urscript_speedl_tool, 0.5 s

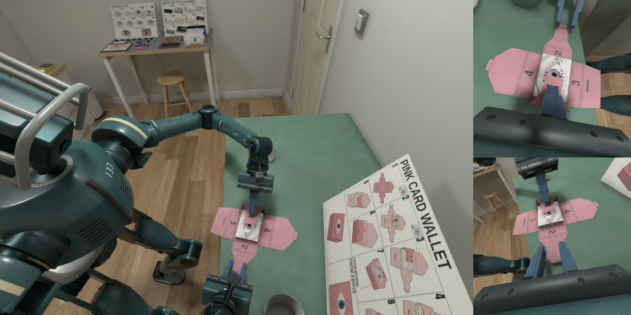R -35 645 230, 21 53 82, 97 1 -25, 27. L 15 641 406, -15 81 -57, -97 0 26, 0. Base. Camera 680, -4 70 71, 100 6 0

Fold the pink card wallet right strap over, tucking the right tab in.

speedl(in_tool([-0.002, -0.001, 0.004, 0.00, 0.01, 0.00]), a=5) # right
rq_move(125) # right
speedl(in_tool([0.000, 0.000, 0.000, 0.00, 0.00, 0.00]), a=5) # left
rq_move(254) # left
set_base([0.000, 0.000, 0.000])
